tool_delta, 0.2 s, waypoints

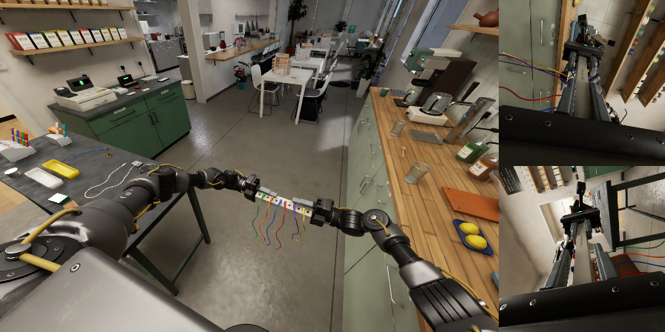R 176 560 410, -92 -1 38, -1 100 0, 37. L 98 560 445, 88 0 -47, 0 -100 0, 19. Head 24 41. Camera 728, 0 66 75, 100 0 0

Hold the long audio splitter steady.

R526486494500501499500 L500500501500500500481 E502499
